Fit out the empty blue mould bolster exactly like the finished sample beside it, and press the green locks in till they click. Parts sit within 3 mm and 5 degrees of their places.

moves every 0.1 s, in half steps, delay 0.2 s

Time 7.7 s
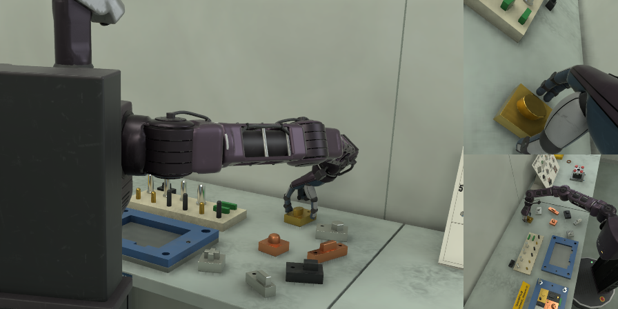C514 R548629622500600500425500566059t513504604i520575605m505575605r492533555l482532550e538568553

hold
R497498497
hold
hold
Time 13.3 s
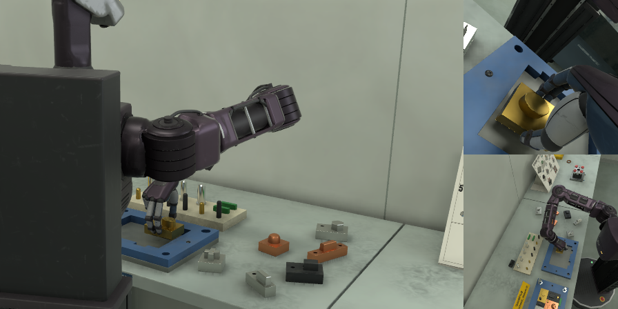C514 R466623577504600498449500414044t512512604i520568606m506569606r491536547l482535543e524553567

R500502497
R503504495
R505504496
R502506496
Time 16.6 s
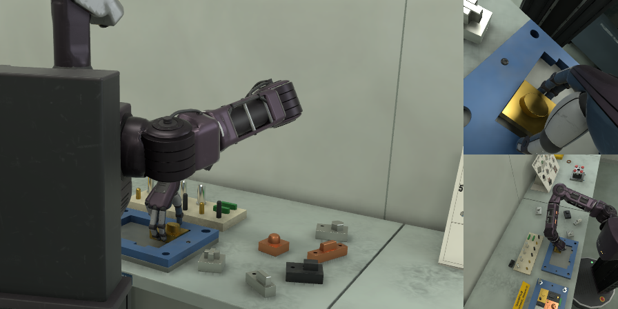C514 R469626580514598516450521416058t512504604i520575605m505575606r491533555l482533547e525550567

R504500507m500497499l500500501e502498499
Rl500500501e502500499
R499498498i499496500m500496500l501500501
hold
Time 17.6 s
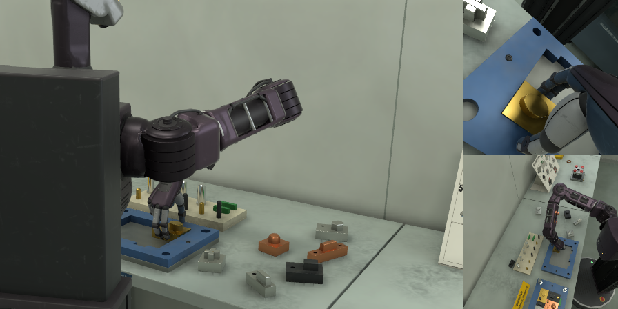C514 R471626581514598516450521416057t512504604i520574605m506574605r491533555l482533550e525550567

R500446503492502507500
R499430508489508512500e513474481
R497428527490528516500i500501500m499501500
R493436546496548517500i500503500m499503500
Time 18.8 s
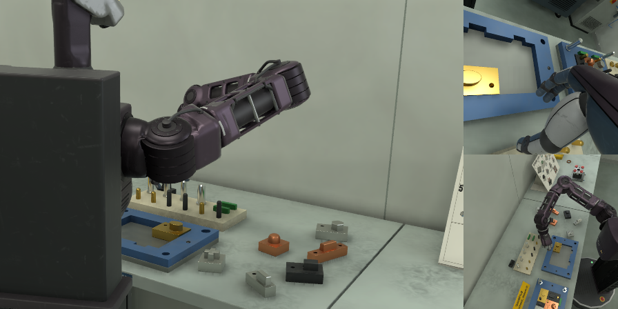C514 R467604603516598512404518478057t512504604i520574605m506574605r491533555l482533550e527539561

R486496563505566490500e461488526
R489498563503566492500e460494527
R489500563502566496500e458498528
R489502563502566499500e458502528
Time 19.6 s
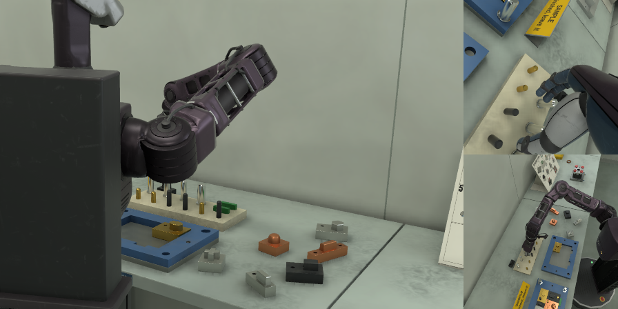C514 R464603630528596491430527566057t512504604i520574605m506574605r491533555l482533550e510534572

R492506560511568509500e462516523
R492508560514568509500e460520524
R490510559515568508500e456522523
R490512559518568508500e454530524
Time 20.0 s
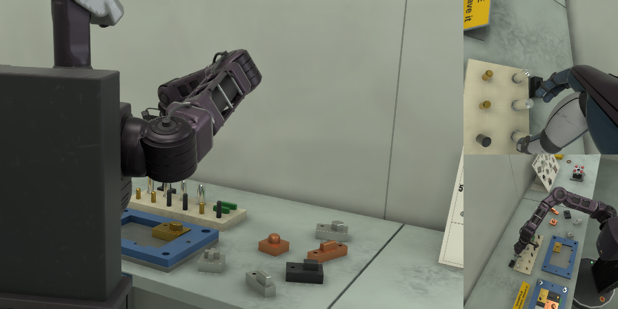C514 R462605643515598484469520593057t512504604i520574605m506574605r491533555l482533550e502537577

R490516559518568505500e451548527
R489524557520566504500e444558528
R490536552517560501500e435566525
R491544545513552499500e425568521
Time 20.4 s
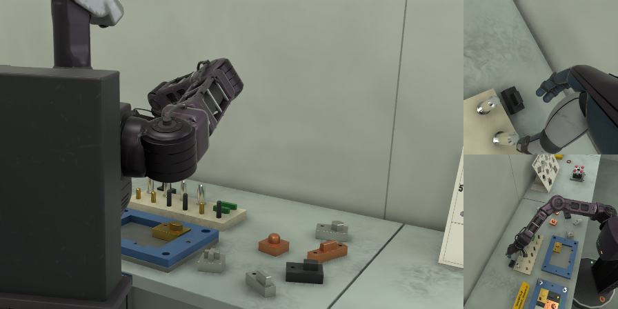C514 R460607656502600491517509598057t512504604i520574605m506574605r491533555l482533550e492544582

R493546528509536498500
R495544512506518498500
R497532503
R497520500502502499500
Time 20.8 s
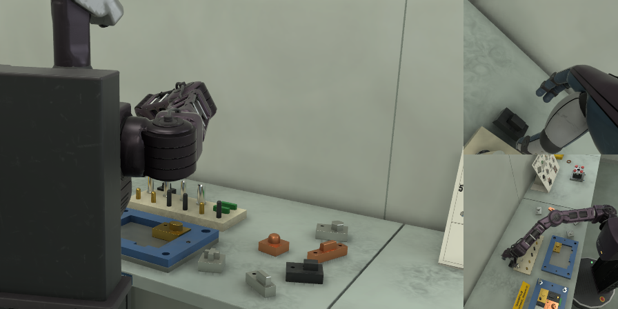C514 R458615666499600499551501586057t512504604i520574605m506574605r491533555l482533550e479557586

R499508498
hold
hold
hold
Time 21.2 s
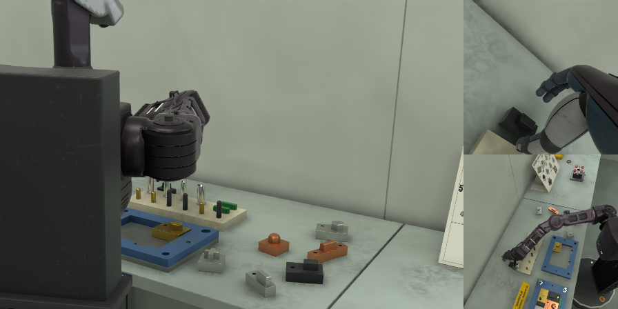C514 R458620666500600500554500584057t512504604i520574605m506574605r491533555l482533550e476561587

hold
R499506496t500512500i500488500m500488500
R499512493500502500500
R500516494t500512500i500488500m500488500
R500516497t500509500i500495500m500495500
R499516498t500503500i500495500m500495500
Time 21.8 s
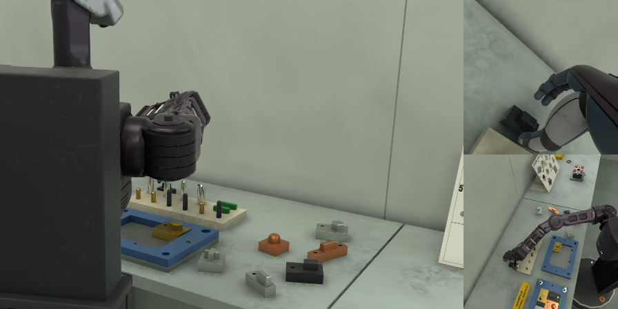C514 R458622666500600500554500584040t512513605i520565605m506565605r491533555l482533550e477561587

R497514497t500503500
R497510497t501503499m500497499
Rt501515496i499493498m499493497r500501498l501500499
Rt501505499i500497499m500497499r501500500l501500500
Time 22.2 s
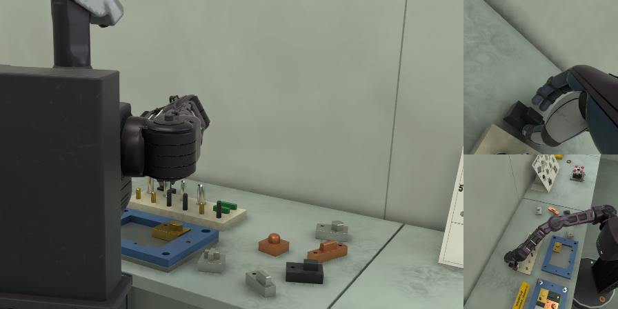C514 R458625665500600500554500584026t512520605i520558605m506558605r491533555l482533550e476563587

Rt501510498i500495499m500495499r500500498l500500498
Rt499498502i501499501m500499502r500500501l500499501
Rt499496502m500498502
R500500500t499493501i500498501m500497501
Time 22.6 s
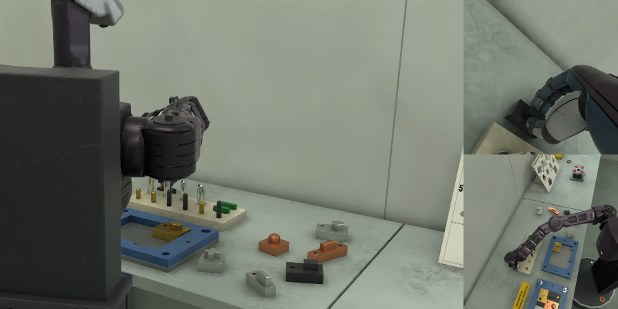C514 R458626665500600500554500584012t513529603i520553604m505553604r492534554l482533549e476564587

Ri500496500m500495500
Rt500497500i500495500m500495500
R496498498i500495500m500500499
Ri500495500m500502499
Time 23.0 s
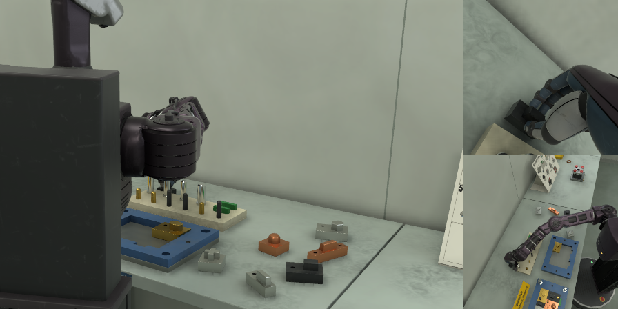C514 R459626666500600500554500584014t512523604i520551605m505550605r492534555l482532550e476564587

Rt500501500i500497500m500499500
Rt501507499i499498499m500495500l500501499
Rt501513497i498496498m500492498r500500498l500500498
Rt502517495i498493496m499492496l501500498
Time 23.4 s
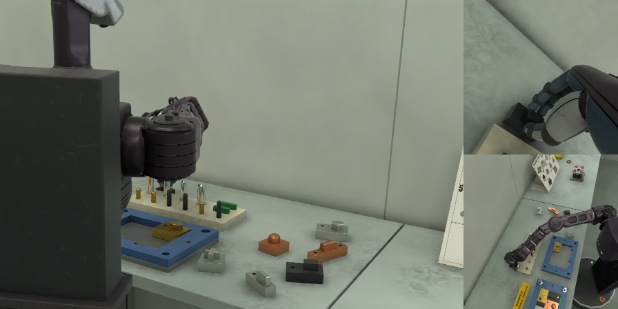C514 R458626666500600500554500584013t512522604i520546606m505549605r492534555l482532550e476564587

Rt502515495r500500498l501500498
Rt502516495i499492497m499492496r500500498l501500498
Rr500500498
Rt501515495r500500498l500500498
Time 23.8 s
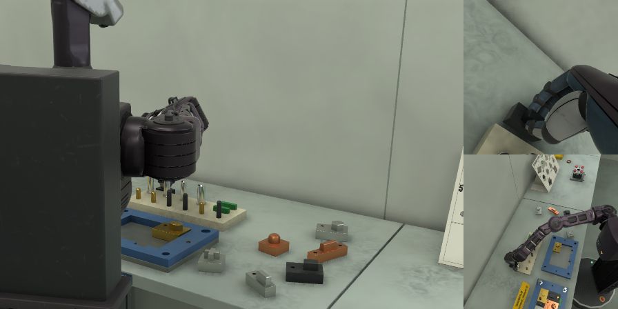C514 R458626666500600500554500584007t512526604i520545605m505546605r492534553l483533548e476564587

R500498497r500500498l500500498
hold
Rr500500498l500501498
hold
hold
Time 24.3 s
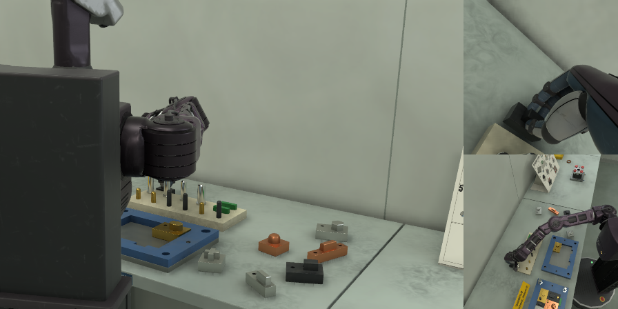C514 R458626666500600500554500584007t512526604i520545605m505546605r492534550l482533545e476564587

R500492497r500501499l500501499
R500482497
R499462498
R497444497
R499420493500498500500r500501499l500501499
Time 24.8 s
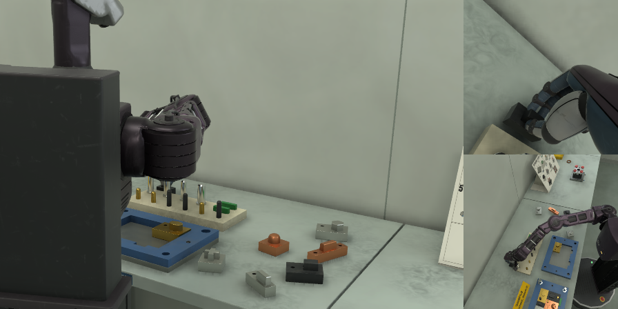C514 R459624665500600500554500584007t512526604i520545605m505546605r492534548l482534543e477563587

R498406486500492500500e527432492
R498418459500476500500
R497442430497460500500
R500468409497448500500
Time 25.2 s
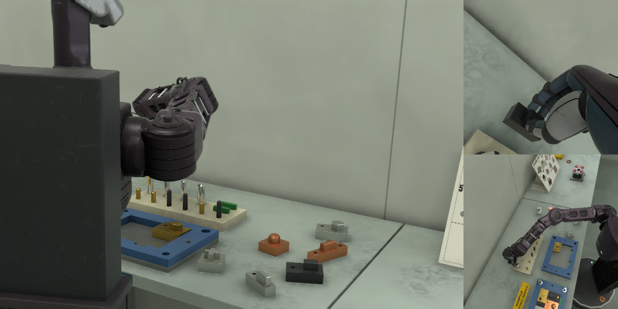C514 R458608664500600501551499586007t512526604i520545605m505546605r492535547l482535543e481553586

R498488398498440501500
R496500389498436501500e602476450
R496506389498434501500e590484448
R496510389498434501500e581492447
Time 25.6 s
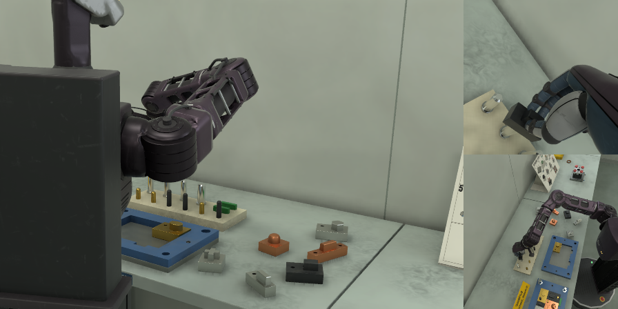C514 R459602645500600500514500599007t512526604i520545605m505546605r492535547l482535542e502541578

R496510389497436500500
R496510389497436500500
R494510391497436500500
R494510391498434501500e553504448
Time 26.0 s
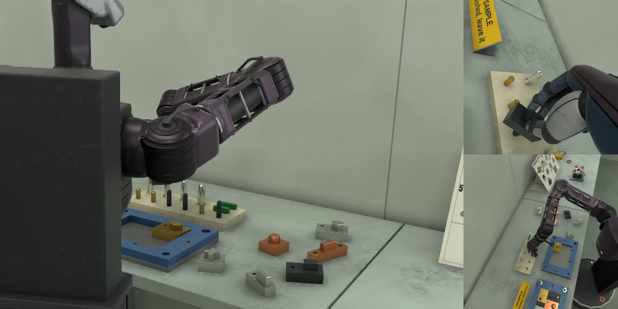C514 R458604622500600500468500595007t512526604i520545605m505546605r492535547l482535542e520539567

R496512392498436501500e543502452
R497516399498440501500
R497524412499448498500
R496530435499462498500
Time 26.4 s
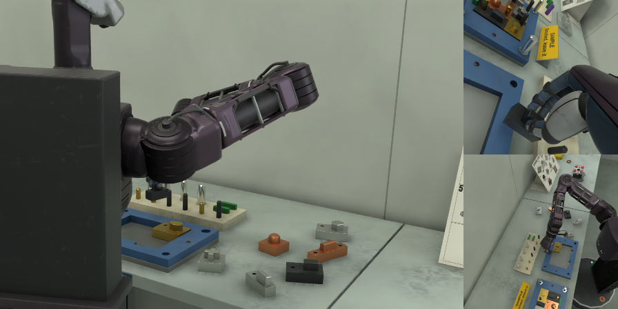C514 R458607599500600500429500570007t512526604i520545605m505546605r492535547l482535542e531540557

R495532461497476500500
R497526481498488501500
R498518491
R499510496500498500500
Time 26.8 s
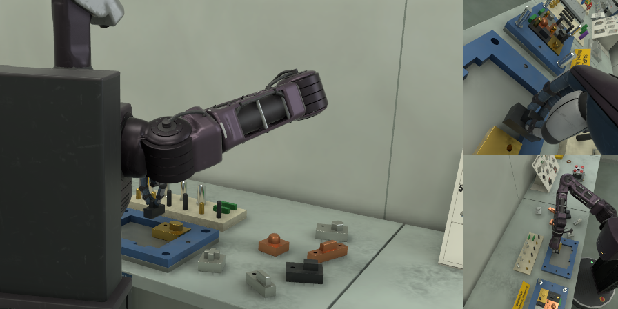C514 R458613587500600500414500551007t512526604i520545605m505546605r492535547l482535542e535543553

hold
hold
R496498498
hold
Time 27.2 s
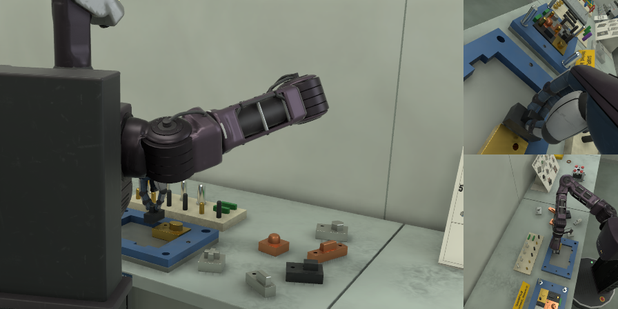C514 R458615587500600500413500550007t512526604i520545605m505546605r492535547l482535542e536545553

hold
R494500500500502500500
R492500499500504500500
R490500501501506502500
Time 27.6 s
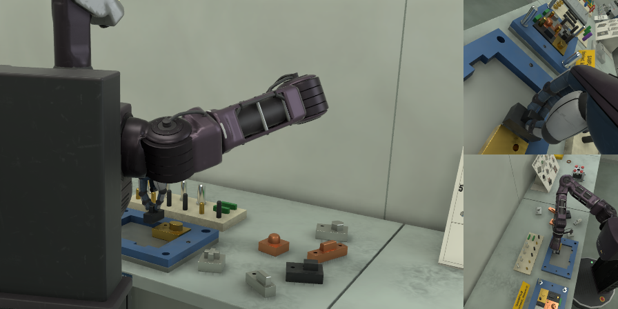C514 R458615587500600500413500550007t512526604i520545605m505546605r492535547l482535542e536545553

R490502501503506500500
R494506500
R496508498
R499508498
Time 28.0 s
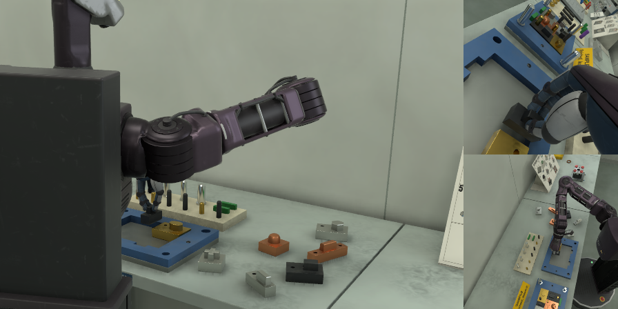C514 R456616587499600501415499553007t512526604i520545605m505546605r492535547l482535542e535547554

R499506498
R499508498
R497508500
R497510500
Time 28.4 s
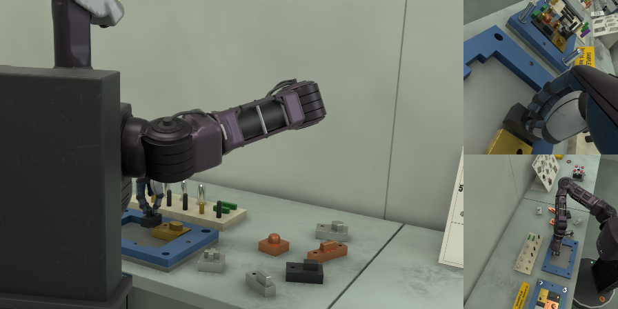C514 R456618587499600501415499553007t512526604i520545605m505546605r492535547l482535542e535548555

R499508498
R502506499
R503506500
R503506500
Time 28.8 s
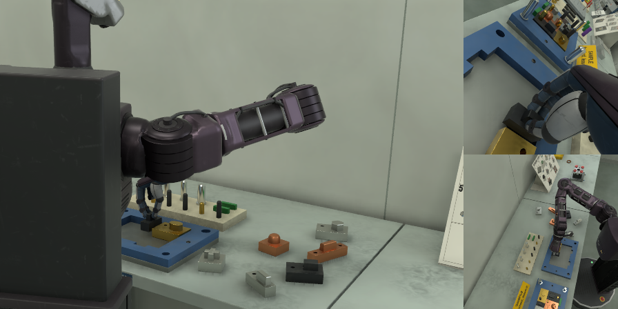C514 R457620587499600501415499553007t512526604i520545605m505546605r492535547l482535542e535550555

R503506500
R503504500
R503504500
R500506500
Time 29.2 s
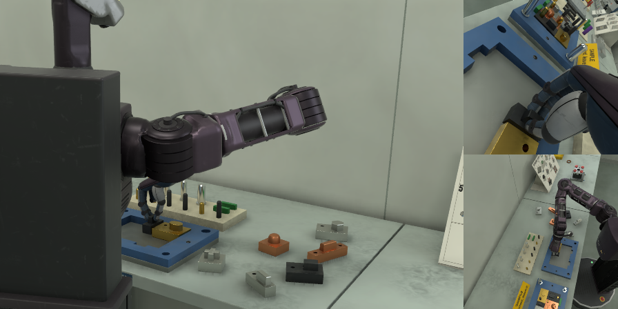C514 R458622587499600501415499553007t512526604i520545605m505546605r492535547l482535542e536551555

R500506500
hold
hold
Rt500511497i498495498m500494497r500501500
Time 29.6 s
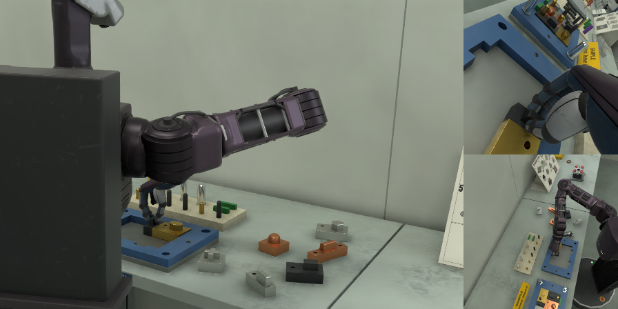C514 R458623587499600501415499553007t512526604i520545605m505546605r492535547l482535542e536552555

Rt500503499i499499499m500498499r500501500
Rt500499500i500501500m500501500r500499500
R499496498t500497500i501503500m500503500r500499500
R500488500t500495500i501506500m500506500e500480497
R506476500500502500500t500483500i500521500m500522500r500500502l500499501e504478489
R528466502499510498500t500478500i501526500m500526500r500499505l500499503e524490463
R556464504499520498500t500485500i499521500l501498506e538500437
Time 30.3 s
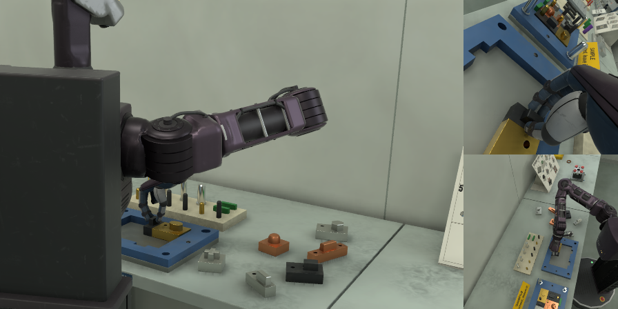C514 R458622587499600501415499553014t512523604i521549605m505549605r492535547l482535542e536551554

R589474507497530500500e548512412
R611488509497536500500i499503500r500500502l500500501e552530396
R626498510499542498500l500500501e545536391
R630502511500544497500r500500502l500500501
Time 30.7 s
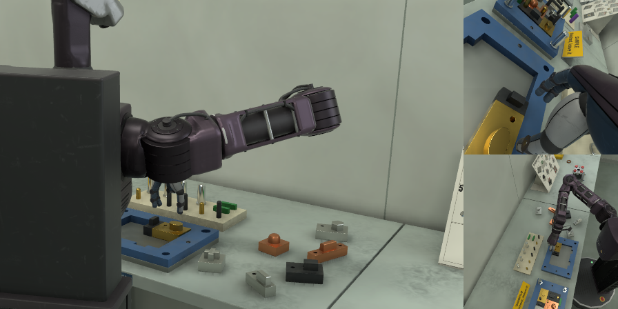C514 R470615589500600500423500564059t512504604i520575605m505575605r492534552l482533548e543550542

R630504511502544499500l500499502
R630504511500544500500r499500502l500500501
R631504513499544498500l500500501
R631504513500542497500r500500501
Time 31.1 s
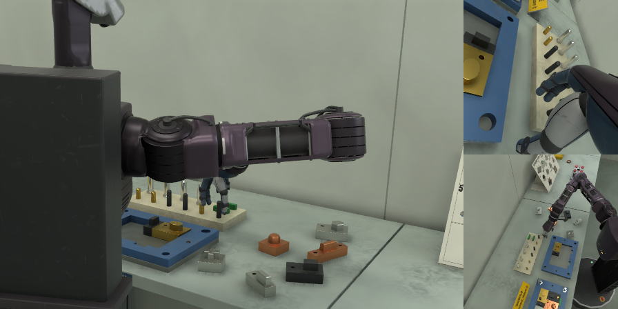C514 R497615591500600500447500585060t512503604i520575605m505575605r492534554l482533549e551558521

R634502513500544497500
R631502513500544497500
R631504513500544497500
R630504511500544497500
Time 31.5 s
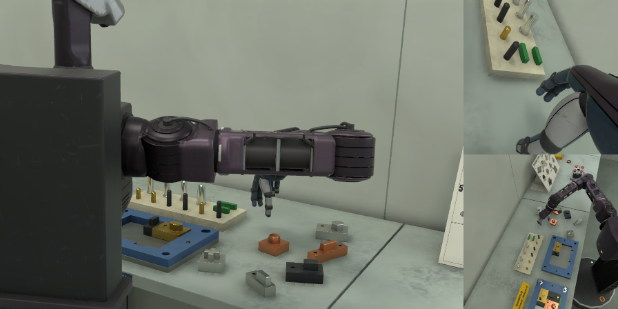C514 R525616593499600500476500597060t512503604i520575605m505575605r492534555l482533550e552562508

R617506512500540497500
R601510512500534497500
R573514510502524499500
R548516506502516499500
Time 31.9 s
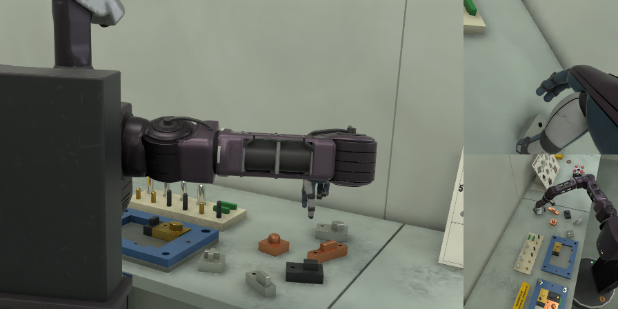C514 R553617595499600500506500600060t512503604i520575605m505575605r492534555l482533550e552563507

R525516504500510497500
R510512502
hold
hold
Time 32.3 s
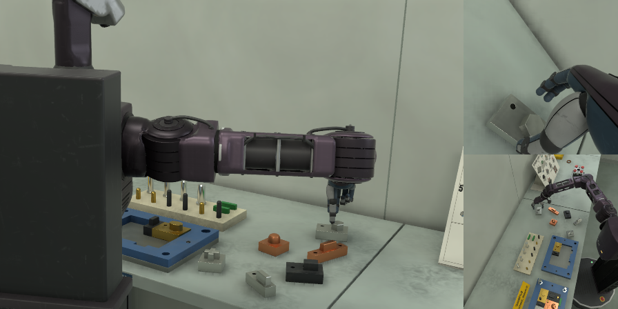C514 R565621597500600500520500598060t512503604i520575605m505575605r492534555l482533550e552563509

hold
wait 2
R497500503
hold
hold
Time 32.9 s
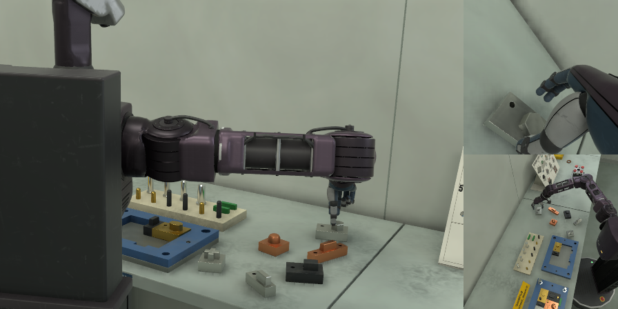C514 R565622597500600500520500598060t512503604i520575605m505575605r492534555l482533550e552563510

hold
R497510497500498500500
R499522496
R497532497500498500500
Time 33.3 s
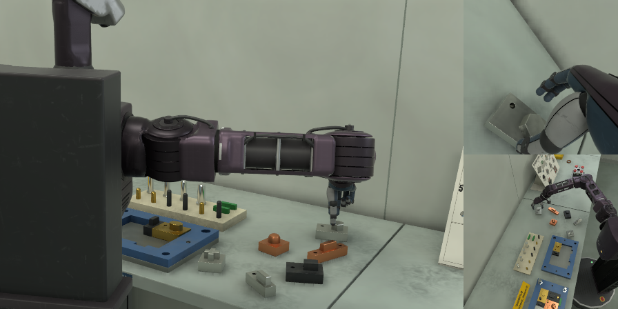C514 R565622597500600500520500598060t512503604i520575605m505575605r492534555l482533550e552563510

R497532500
R497524500
R497516500
hold
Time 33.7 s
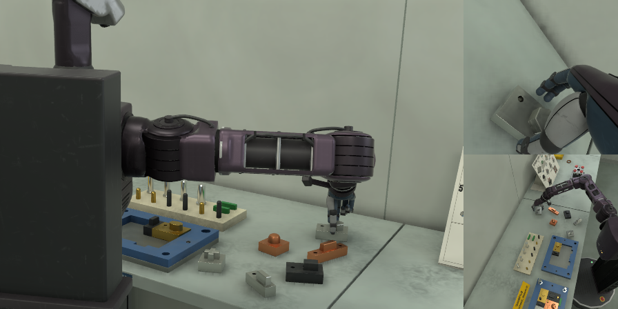C514 R565628597500600500519500598060t512503604i520575605m505575605r492534555l482533550e552563511

hold
hold
R499500498t501506500i500495500m500495500
R499502498
Rt500506500i500495500m500495500
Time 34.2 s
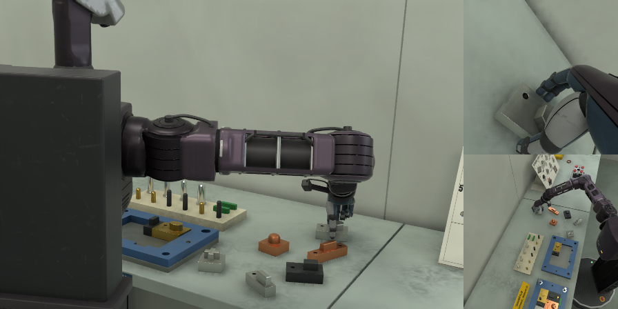C514 R565630597500600500519500598060t512503604i520575605m505575605r492534555l482533550e552563512

Rt500505500i500495500m501495500
Rt500500501i500495500m501495500
Ri499500500m500495500
Rt501511499i499496499m500496499r500500499
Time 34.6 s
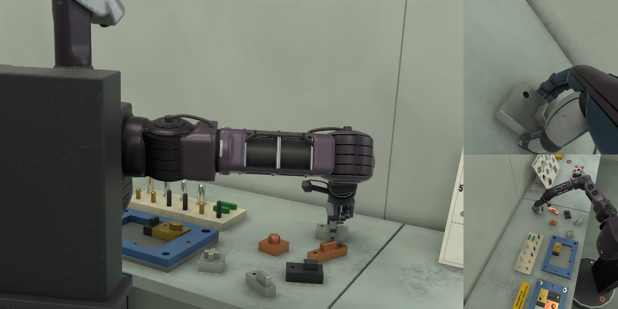C514 R565630597500600500519500598048t513509604i520569605m505569605r492534555l482533550e552563512

Rt502523496i499491499m499492498r500500497l500500498
Rt502531492i499486498m500488497l501500498
Rt502529493
Rt502530492i499484497m500485496r500500498l501501498
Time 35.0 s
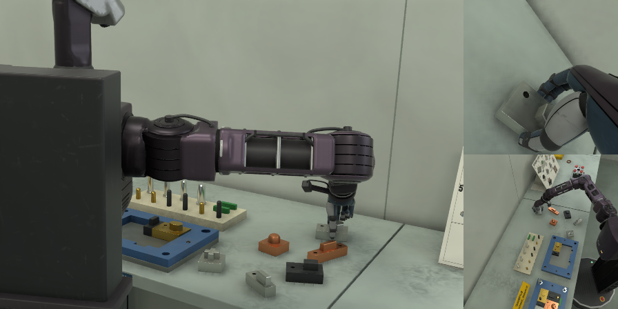C514 R565630597500600500519500598045t513511605i520568605m505568605r492534554l482533549e552563512

Rr500500498l500500498
Rr500500498l500500498
R496492501i499484498r500500498l500500498
R494484502500498500500
R482468500500488500500r500500498l500500498
R465456496500478500500
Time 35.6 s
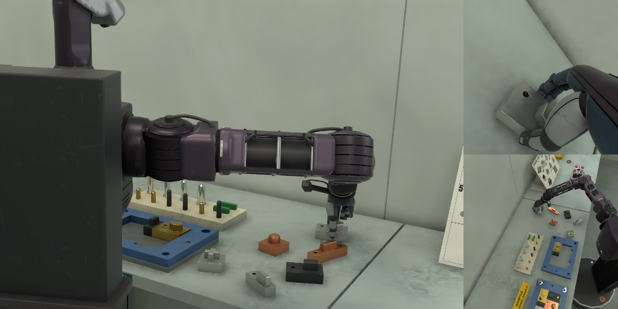C514 R565630597500600500519500598044t513511605i520568605m506567605r492534550l482534545e552563512

R442452492502466499500
R425460491500454500500m499485496r499501499l500501499
R411470490500444500500
R403478489501438502500
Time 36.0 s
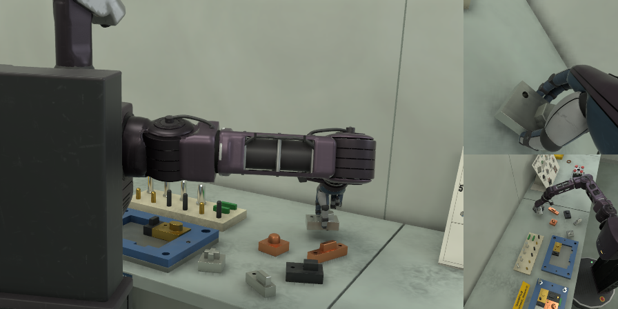C514 R556623596501600500499500600044t513511605i520567606m506568605r492534548l482534544e552563509

R400482486501436502500
R399484488498436501500r500501499l500501500
R399484488498436501500
R399484488500436500500
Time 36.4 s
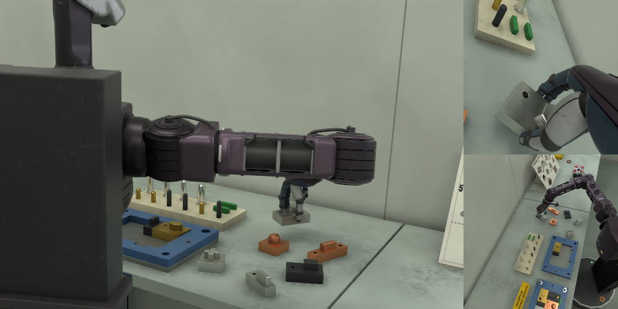C514 R537619593500600500456500590044t513511605i520567606m505568605r491535548l482535543e552563508

R399484488500436500500
R399486488498434501500
R402486488498436501500
R400484486500436500500
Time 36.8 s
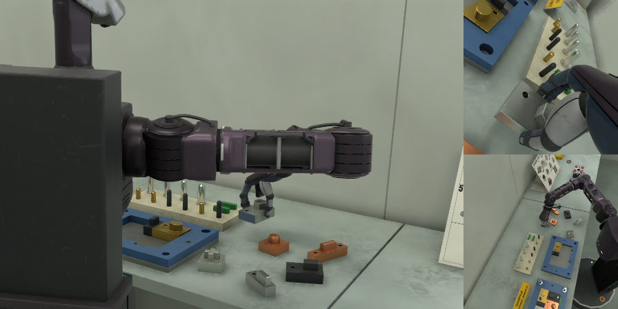C514 R516617591501600500420500561044t513511605i520568606m505568605r491535547l482535543e552562514

R402484488500438500500
R400484486498436501500e476464579
R402484488498436501500e470464587
R403484489500438500500e463476588
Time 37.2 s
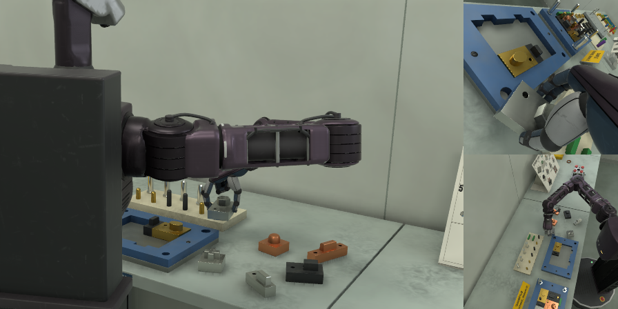C514 R496615588500600500402500518044t513511605i520567606m505568605r491535547l482535543e550560527

R400486486500438500500e457486588
R402484485500438500500e446488593
R400484486500436500500e437488592
R402486488500438500500e427490590
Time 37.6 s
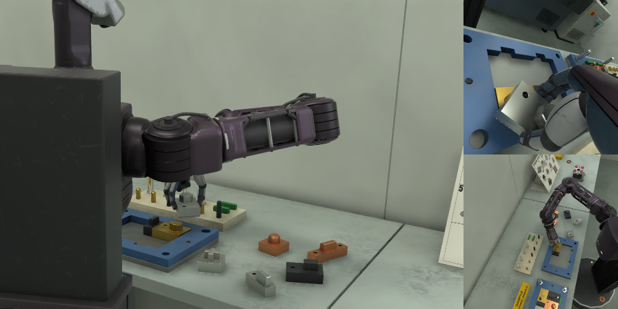C514 R475613586500600500404500472044t513511605i520568606m505568605r491535547l482535543e542555546

R403488487500438500500e416492587
R406494487498440501500e413500579
R416510489500446500500e412512569
R430522490501456502500e424520553
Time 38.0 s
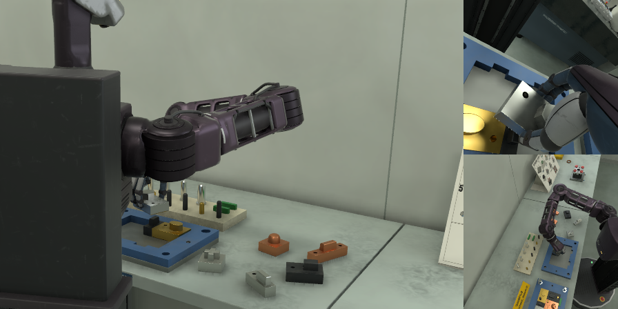C514 R455611583501600500427500431044t513511605i520568606m505568605r491535547l482535543e526552566

R455528491501472502500e447520533
R476528494500486500500e472514517
R492522497500494500500e490514506
R497512497e498506501
